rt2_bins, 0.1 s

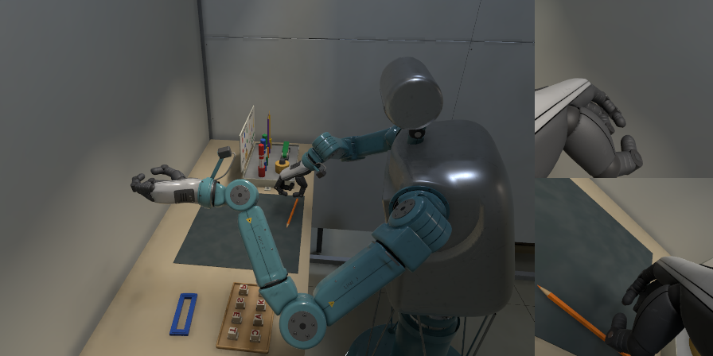R 481 -141 58, 1 -1 -100, 100 4 1, 7, tips 18 32 106, 18 63 108, 6 44 74. L 696 310 358, 90 -42 6, -43 -90 2, 7, tips 18 -31 106, 18 -63 108, 6 -44 74. Base. Camera 213 941 776, 27 -82 -50, -95 -30 -1

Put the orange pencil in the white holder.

0 125 134 125 128 128 128 236 128 128 128 128 128 128 128 128 128 128 128 128 128 128 128 236 128 128 128 128 128 128 128 128 128 128 128 128
